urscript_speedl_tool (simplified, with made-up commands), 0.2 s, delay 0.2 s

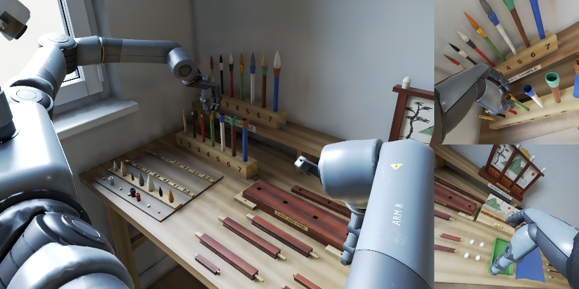R 239 449 439, 0 100 0, 87 0 50, 96, tips 17 -13 122, 29 106 123, 6 107 125, -18 107 121. L -42 507 1149, 6 100 1, -55 4 -84, 22, tips 16 -28 124, 25 -66 125, 6 -66 125, -13 -40 64. Base. Camera 711, -2 49 87, 100 5 0

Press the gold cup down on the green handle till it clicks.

right: speedl(in_tool([0.000, 0.000, 0.000, 0.00, 0.00, 0.00]), a=5)
right: rq_move(0)
right: set_thumb([0.000, 0.000, 0.000])
right: set_index([0.000, 0.000, 0.000])
right: set_middle([0.000, 0.000, 0.000])
right: set_ring([0.000, 0.000, 0.000])
left: speedl(in_tool([0.004, 0.001, -0.013, 0.00, 0.00, 0.00]), a=5)
left: rq_move(235)
left: set_thumb([0.000, -0.010, 0.000])
left: set_index([-0.001, 0.012, 0.000])
left: set_middle([0.000, 0.014, 0.001])
left: set_ring([0.000, 0.000, 0.000])
set_base([0.000, 0.000, 0.00])
